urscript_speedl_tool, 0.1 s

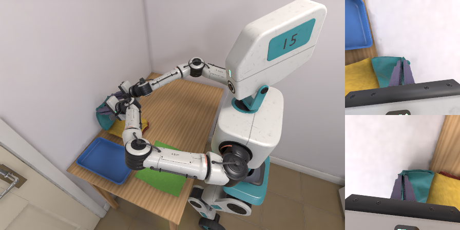R -361 679 777, -83 47 31, 44 88 -16, 7. L -406 681 656, -82 47 31, -44 -88 16, 7. Base. Camera 1662, -1 74 68, 100 1 0

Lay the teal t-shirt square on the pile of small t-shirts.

speedl(in_tool([0.004, 0.052, -0.047, 0.03, 0.01, -0.01]), a=5) # right
rq_move(247) # right
speedl(in_tool([0.002, -0.049, -0.050, -0.05, 0.01, 0.03]), a=5) # left
rq_move(242) # left
set_base([0.000, 0.000, 0.00])
